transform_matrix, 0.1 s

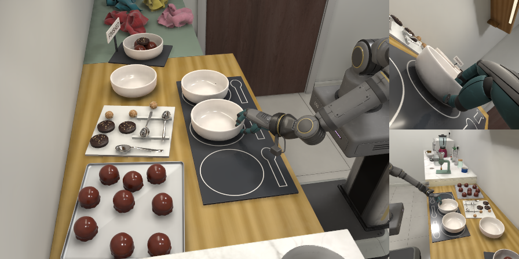R 488 94 39, 38 -44 -81, 52 -62 58, 3, tips 12 30 104, 17 44 105, 3 47 105. Base. Camera 748 859 697, -12 -76 -64, -99 16 0
matrix: 0.764 0.522 0.379 0.488 0.645 -0.622 -0.444 0.094 0.004 0.584 -0.812 0.039; gripper: 0.003; thumb: 0.012 0.030 0.104; index: 0.017 0.044 0.105; middle: 0.003 0.047 0.105
base: 0.000 0.000 0.000

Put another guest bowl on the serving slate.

matrix: 0.764 0.520 0.381 0.488 0.645 -0.621 -0.446 0.095 0.004 0.587 -0.810 0.038; gripper: 0.008; thumb: 0.012 0.028 0.104; index: 0.017 0.047 0.104; middle: 0.003 0.051 0.105
